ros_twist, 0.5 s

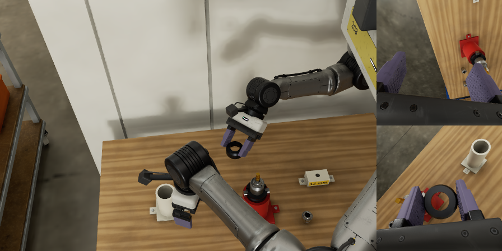R 367 -18 261, 53 57 -63, 73 -69 0, 49. L 500 198 361, 2 -7 -100, -42 -90 5, 94. Base. Camera 485 708 1262, 0 -64 -77, -99 8 -7

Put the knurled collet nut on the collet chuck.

right_twist: {linear: {x: -0.095, y: 0.122, z: -0.040}, angular: {x: 0.00, y: 0.00, z: 0.00}}
right_gripper: {position: 0.040}
left_twist: {linear: {x: 0.000, y: 0.000, z: 0.000}, angular: {x: 0.00, y: 0.00, z: 0.00}}
left_gripper: {position: 0.094}
cmd_vel: {linear: {x: 0.000, y: 0.000}, angular: {z: 0.000}}
